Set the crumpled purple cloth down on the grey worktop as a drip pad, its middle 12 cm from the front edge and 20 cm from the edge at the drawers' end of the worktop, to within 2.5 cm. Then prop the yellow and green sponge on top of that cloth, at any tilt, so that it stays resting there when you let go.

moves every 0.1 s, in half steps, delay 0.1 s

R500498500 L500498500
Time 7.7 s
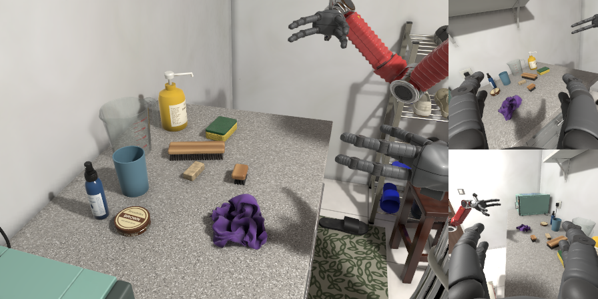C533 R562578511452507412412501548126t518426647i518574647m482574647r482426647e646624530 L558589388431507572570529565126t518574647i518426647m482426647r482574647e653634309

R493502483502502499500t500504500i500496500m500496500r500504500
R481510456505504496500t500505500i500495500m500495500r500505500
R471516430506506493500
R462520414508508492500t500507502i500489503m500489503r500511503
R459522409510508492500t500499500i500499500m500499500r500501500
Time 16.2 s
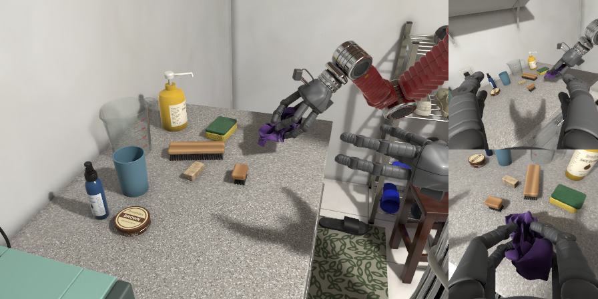C533 R536627471430571492489500599022t518482647i518520648m482520647r482480647e632631516 L558589388431507572570529565126t518574647i518426647m482426647r482574647e653634309

R509552520
R504540509
R503524501
hold
hold
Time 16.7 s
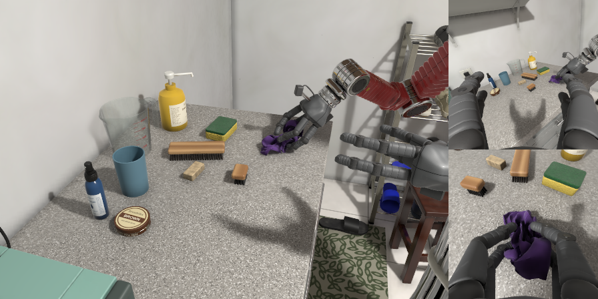C533 R538640477431572493490500600022t518482647i518520648m482519647r482480647e643631519 L558589388431507572570529565126t518574647i518426647m482426647r482574647e653634309

hold
hold
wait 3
Rt500489499i500508499m500509499r500492499
R500498500t500480501i500513501m500514502r500486502
Rt500475502i500516502m500516502r500484502
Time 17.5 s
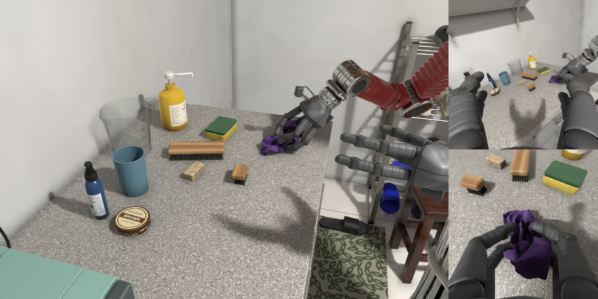C533 R538640477431572493490500600032t518476647i518524648m482523647r482476647e643632519 L558589388431507572570529565126t518574647i518426647m482426647r482574647e653634309

Rt500475500i500516501m500516501r500484501
Rt500477498i500516500m500516500r500484500
Rt500482498i500516499m500516499r500484499
Rt500488500i500516499m500516499r500484499
Rt500492500i500516498m500516498r500484498
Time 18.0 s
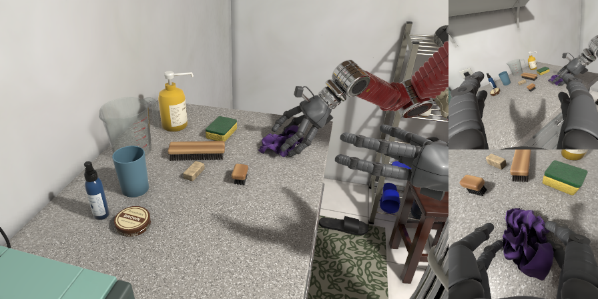C533 R538640477431572493490500600091t518441647i518548649m482548649r482451649e643632519 L558589388431507572570529565126t518574647i518426647m482426647r482574647e653634309

Rt500494500i500514498m500513498r500487498
hold
Rm500505499
Rt500501500
R500492500t500502500
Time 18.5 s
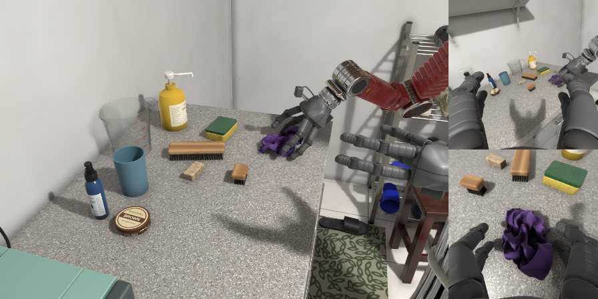C533 R538640477431572493490500600114t518434647i518564647m482563647r482436647e643632519 L558589388431507572570529565126t518574647i518426647m482426647r482574647e653634309

R496466502
R492436506500502500500e461492501
R476420515501514502500e437492490
R455420521499524503500e416480496
R435438532499532503500e409456516
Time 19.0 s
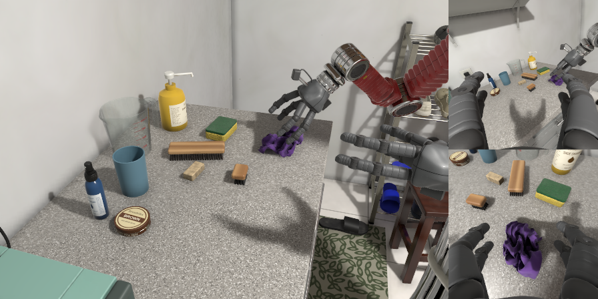C533 R534626479429571498497500600112t518436647i518564647m482564646r482436647e635630519 L558589388431507572570529565126t518574647i518426647m482426647r482574647e653634309

R424462541502536504500e417442530
R421482544502536504500e428440530
R418494543500536504500e431430533
R416506542500536504500e436424529
R418514543500532504500e441428519
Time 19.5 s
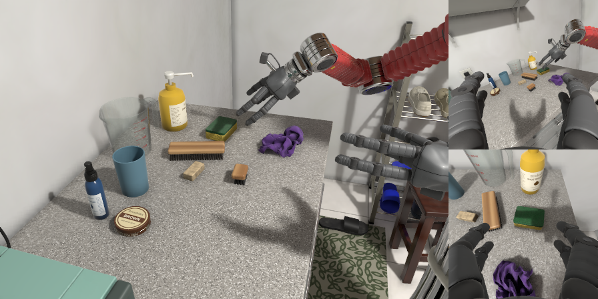C533 R512620491431569523531500595112t518436647i518564647m482564646r482436647e612615525 L558589388431507572570529565126t518574647i518426647m482426647r482574647e653634309

R433522537500522504500e456448510
R454528526501514502500e476470504
R476520515e487484501
hold
hold
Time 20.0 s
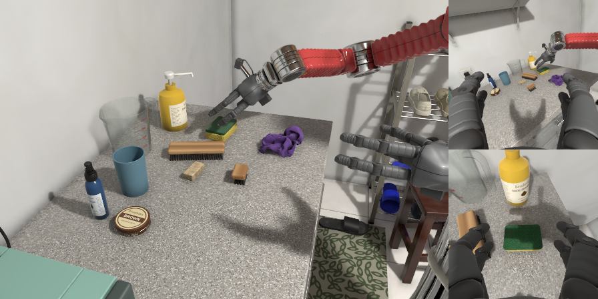C533 R499626499434567534546500589112t518436647i518564647m482564646r482436647e602602527 L558589388431507572570529565126t518574647i518426647m482426647r482574647e653634309

hold
hold
hold
R490516502
R479534507e495498498
R479548507e494490502
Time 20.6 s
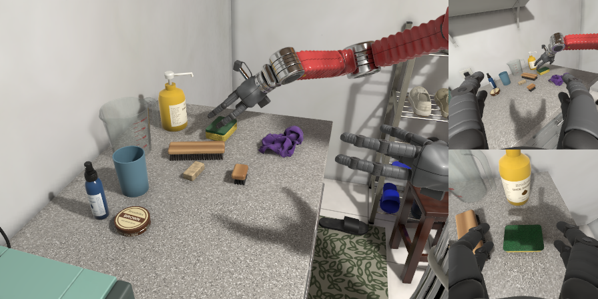C533 R497629499434567534545500589112t518436647i518564647m482564646r482436647e602603527 L558589388431507572570529565126t518574647i518426647m482426647r482574647e653634309

R483550507e497490503
R493544503e500492504
R499534503e500494504
R501514502e502496504
R500502500
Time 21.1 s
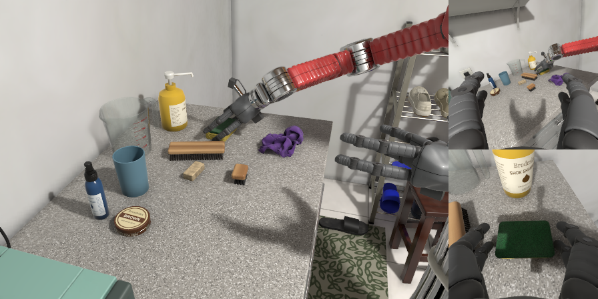C533 R494640500434567534545500589112t518436647i518564647m482564646r482436647e600600527 L558589388431507572570529565126t518574647i518426647m482426647r482574647e653634309

hold
hold
Rt500507500i500493500m500492500r500507500
Rt500510501i500490501m500489501r500510501
Rt500510501i500490501m500489501r500510501
Rt500509500i500491500m500490500r500509500
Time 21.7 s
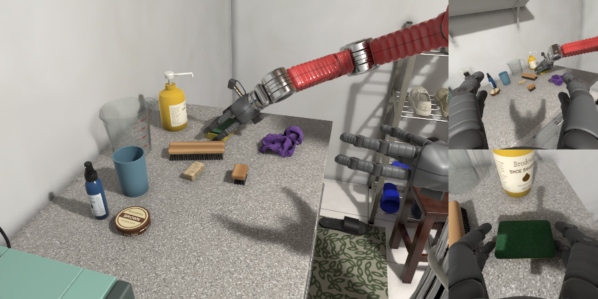C533 R494641500434567534545500589102t518441647i518559647m482558647r482441647e600600527 L558589388431507572570529565126t518574647i518426647m482426647r482574647e653634309

Rt500507499i500493499r500507499
Rt500506499i500494499m500494500r500506499
Rm500496500r500505500
Rr500504500
hold
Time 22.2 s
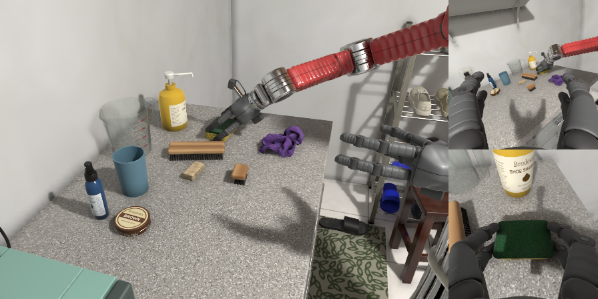C533 R494641500434567534545500589080t518452647i518548646m482551647r482449647e600600527 L558589388431507572570529565126t518574647i518426647m482426647r482574647e653634309

hold
hold
R502480499
R506462498
R512444497
R518434492
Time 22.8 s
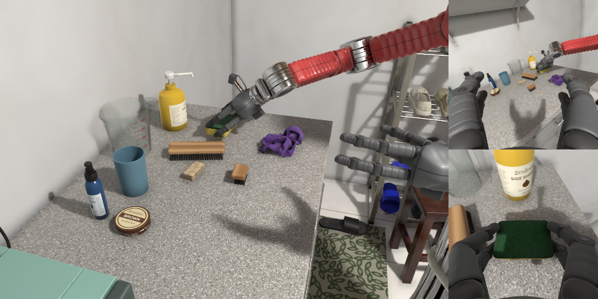C533 R495634500434567534545500589079t518453647i518548647m482551647r482449647e600598529 L558589388431507572570529565126t518574647i518426647m482426647r482574647e653634309

R529436486
R533446482
R523470488
R509488496
hold
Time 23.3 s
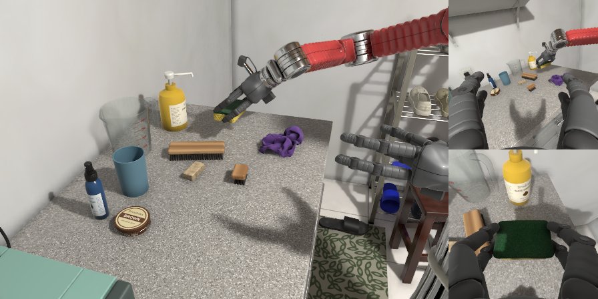C533 R501623497434567534545500589079t518453647i518548647m482551647r482449647e600595531 L558589388431507572570529565126t518574647i518426647m482426647r482574647e653634309

hold
hold
R526488489500494500500
R553482476499488498500
R571482468498482496500
R582486463498476496500
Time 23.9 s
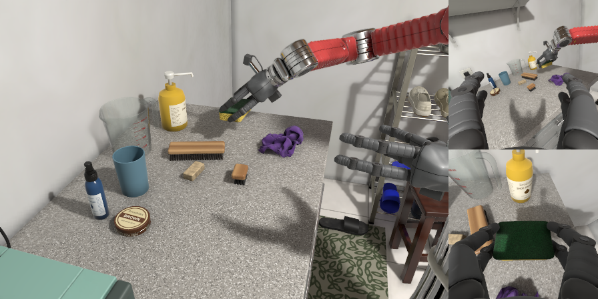C533 R506621494433568531541500591079t518453647i518548647m482551647r482449647e602594534 L558589388431507572570529565126t518574647i518426647m482426647r482574647e653634309

R585490460498474496500
R585498460498474494500
R583512461498476494500
R576524464498478494500
R556536472498484496500
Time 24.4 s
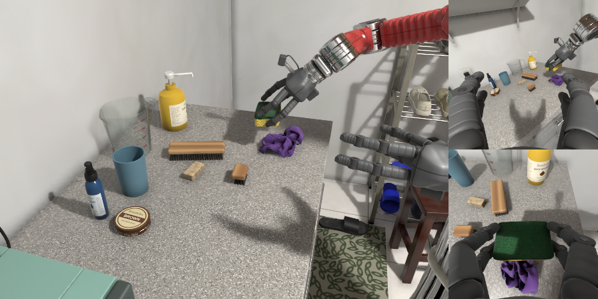C533 R531622482430571512518500598079t518453647i518548647m482551647r482449647e615589545 L558589388431507572570529565126t518574647i518426647m482426647r482574647e653634309

R536544483
R518540490
R507530497
R502516499
R500502500500498500500
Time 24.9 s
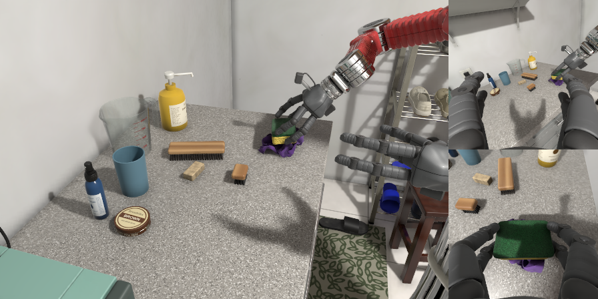C533 R538631478431572508513500599079t518453647i518548647m482551647r482449646e618592545 L558589388431507572570529565126t518574647i518426647m482426647r482574647e653634309

hold
hold
Rt500489500i500509500m500508500r500492500
Rt500490500
R502498499t500491500i500509500m500508500r500493500
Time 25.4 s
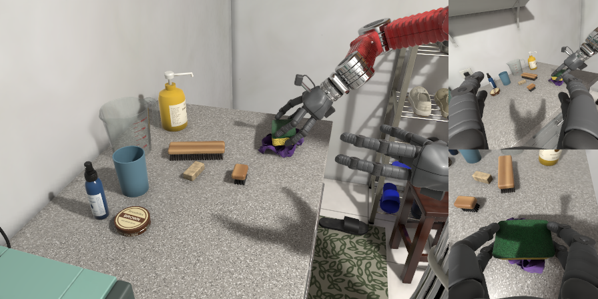C533 R538632478431572508512500599082t518451647i518549647m482552647r482448647e618591545 L558589388431507572570529565126t518574647i518426647m482426647r482574647e653634309

Rt500493500i500507500m500506500r500494500
Rt500494500i500506500m500506500r500495500
Rt500494500i500506500m500505500r500495500
Rt500494500i500505500m500505500r500495500
Rt500495500i500505500m500505500r500495500
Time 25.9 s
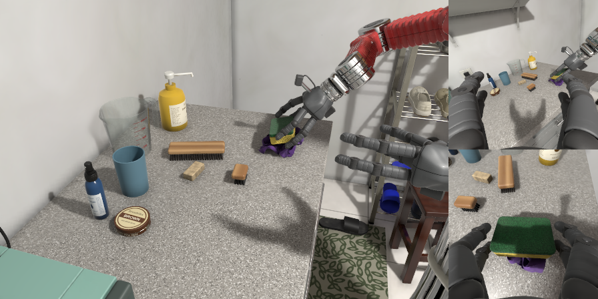C533 R538632478431572508512500599108t518437647i518561647m482563647r482438647e618592545 L558589388431507572570529565126t518574647i518426647m482426647r482574647e653634309

Ri500505500m500503500r500496500
Ri500503500
hold
hold
R503474501
R506446500
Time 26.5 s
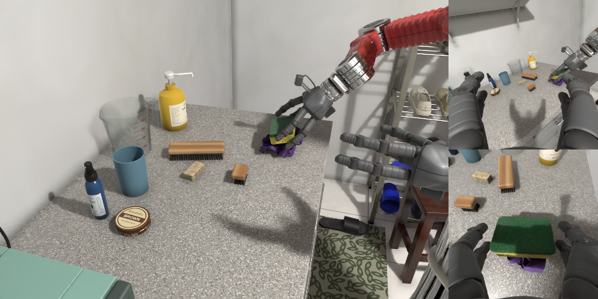C533 R538632478431572508512500599119t518432647i518567647m482567647r482433647e618591545 L558589388431507572570529565126t518574647i518426647m482426647r482574647e653634309

R518426497
R529414497
R524414496
R514418496
R505432496
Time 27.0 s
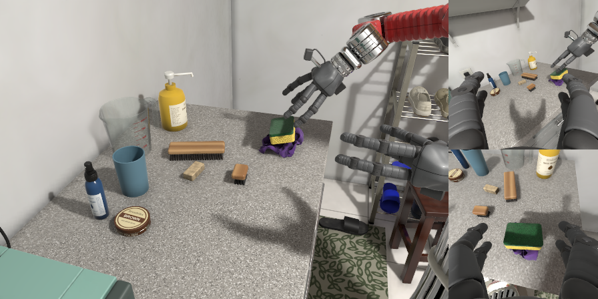C533 R542613478431572508512501599119t518432647i518567647m482567647r482433647e616585547 L558589388431507572570529565126t518574647i518426647m482426647r482574647e653634309

R500452494
R498472496
R500490500
hold
hold
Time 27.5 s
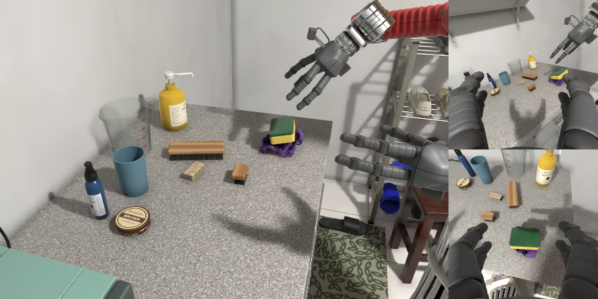C533 R543602477431572508512500599119t518432647i518567647m482567647r482433647e612583545 L558589388431507572570529565126t518574647i518426647m482426647r482574647e653634309

hold
hold
hold
hold
hold
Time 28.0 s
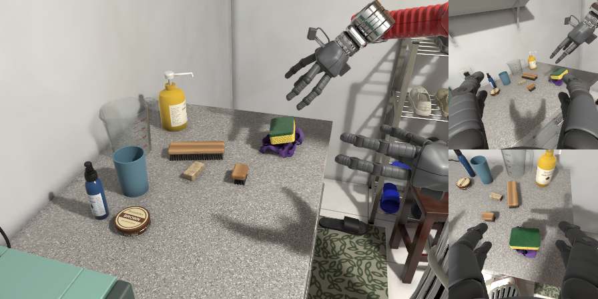C533 R543602477431572508512500599119t518432647i518567647m482567647r482433647e612583545 L558589388431507572570529565126t518574647i518426647m482426647r482574647e653634309

hold
hold
hold
hold
hold
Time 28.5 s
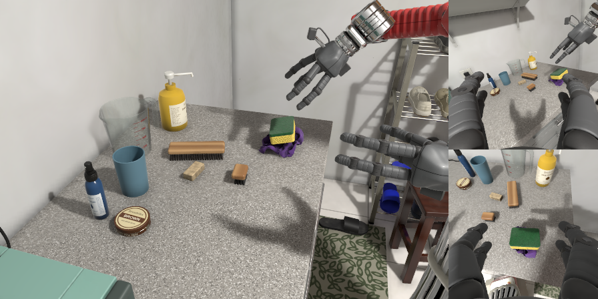C533 R543602477431572508512500599119t518432647i518567647m482567647r482433647e612583545 L558589388431507572570529565126t518574647i518426647m482426647r482574647e653634309

done
